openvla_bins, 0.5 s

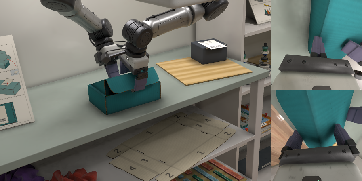R -12 -43 1397, -10 78 61, -48 -58 66, 94. L -80 -56 1509, 29 96 -4, 42 -16 -89, 0. Base. Camera 603, -5 -92 -39

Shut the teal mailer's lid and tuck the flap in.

115 124 152 106 134 117 254 128 128 128 128 128 128 2 128 128 128
